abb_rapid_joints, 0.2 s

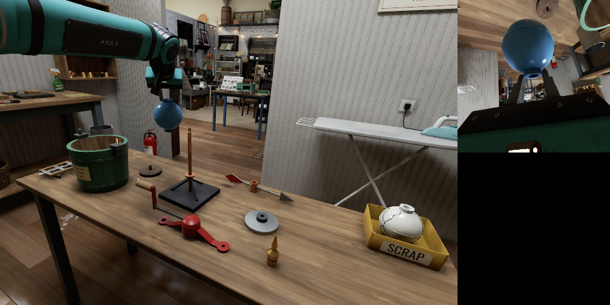R joints -28 -10 100 27 53 -40, 572 368 358, 35 60 -72, -86 51 1, 33. Camera 206 -389 471, 62 69 -36, 76 -65 5
MoveAbsJ [-28.4,-10.1,99.9,26.6,53.3,-39.5], vmax, fine, tool0;
g_MoveTo 33.5;

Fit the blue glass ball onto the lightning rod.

MoveAbsJ [-27.2,-12.3,98.6,18.5,52.3,-26.9], vmax, fine, tool0;
g_MoveTo 23.5;
